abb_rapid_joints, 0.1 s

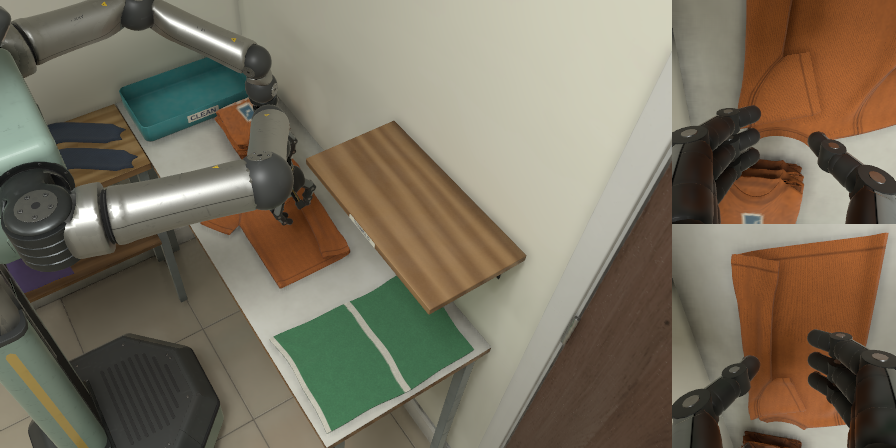R joints 91 18 -113 87 -63 -9 -21, 588 -79 890, 19 1 -98, -98 0 -19, 45, tips 0 -32 145, 23 30 147, 0 30 147, -23 30 146. L joints 89 15 -113 67 -65 5 145, 632 115 884, 6 -1 -100, -100 -1 -6, 45, tips 0 32 145, 23 -30 147, 0 -30 146, -23 -30 146. Torso joints 800. Base. Camera 120 -1015 2130, 33 53 -78, 85 -52 1
T_ROB_R: MoveAbsJ [90.8,17.8,-113.3,86.9,-62.5,-8.6,-21.0], vmax, fine, tool0;
T_ROB_R: g_MoveTo 44.7;
T_ROB_R: Set_thumb [0.0,-32.0,145.1];
T_ROB_R: Set_index [23.0,30.3,146.5];
T_ROB_R: Set_middle [0.0,30.4,146.8];
T_ROB_R: Set_ring [-23.0,30.1,146.3];
T_ROB_L: MoveAbsJ [89.0,14.8,-113.2,67.2,-65.3,5.2,145.1], vmax, fine, tool0;
T_ROB_L: g_MoveTo 44.8;
T_ROB_L: Set_thumb [0.0,32.0,145.0];
T_ROB_L: Set_index [23.0,-30.0,146.9];
T_ROB_L: Set_middle [0.0,-30.4,146.3];
T_ROB_L: Set_ring [-23.0,-30.5,146.5];
Set_torso [799.5];
Set_base [0.0,0.0,0.0];

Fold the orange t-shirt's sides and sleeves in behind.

T_ROB_R: MoveAbsJ [91.5,19.6,-112.5,90.3,-65.2,-6.5,-19.6], vmax, fine, tool0;
T_ROB_R: g_MoveTo 45.4;
T_ROB_R: Set_thumb [0.0,-32.5,145.0];
T_ROB_R: Set_middle [0.0,31.0,146.7];
T_ROB_R: Set_ring [-23.0,30.2,146.2];
T_ROB_L: MoveAbsJ [89.4,15.7,-112.0,70.7,-66.7,4.4,147.6], vmax, fine, tool0;
T_ROB_L: g_MoveTo 45.0;
T_ROB_L: Set_thumb [0.0,31.3,144.9];
T_ROB_L: Set_index [23.0,-30.4,147.0];
T_ROB_L: Set_middle [0.0,-30.5,146.3];
T_ROB_L: Set_ring [-23.0,-30.6,146.4];
